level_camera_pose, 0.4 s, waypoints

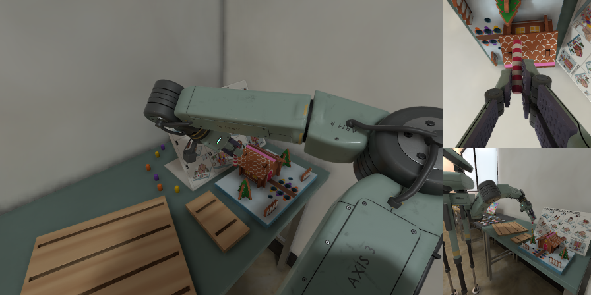R 37 328 455, 56 72 41, -59 0 81, 11. Base. Camera 540, 0 57 82, 100 0 0
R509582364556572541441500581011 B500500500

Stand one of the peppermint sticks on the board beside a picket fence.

R532593363561571535450500586007
